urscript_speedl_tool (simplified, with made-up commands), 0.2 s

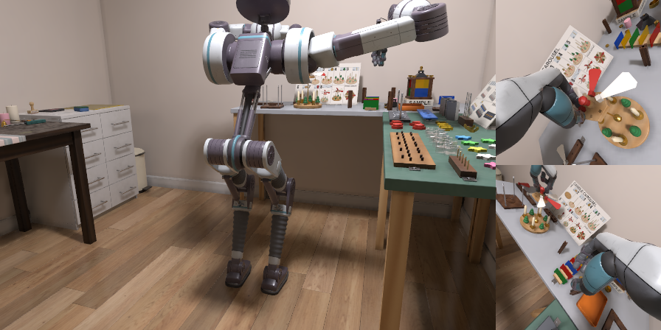R 696 -27 1922, 0 100 0, -10 0 99, 24, tips 21 36 153, 34 80 154, 9 80 154. L 351 19 2235, -11 98 18, -74 4 -67, 2, tips 22 -41 153, 24 -72 155, 9 -56 79. Base. Camera 1032, -1 26 97, 100 2 0

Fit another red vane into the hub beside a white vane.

right: speedl(in_tool([0.000, 0.000, 0.000, 0.00, 0.00, 0.00]), a=5)
right: rq_move(202)
right: set_thumb([0.000, 0.000, 0.000])
right: set_index([0.000, 0.000, 0.000])
right: set_middle([0.000, 0.000, 0.000])
left: speedl(in_tool([0.000, 0.000, 0.000, 0.00, 0.00, 0.00]), a=5)
left: rq_move(249)
left: set_thumb([-0.002, 0.008, 0.000])
left: set_index([-0.001, -0.008, 0.001])
left: set_middle([0.000, 0.000, 0.000])
set_base([0.000, 0.000, 0.00])
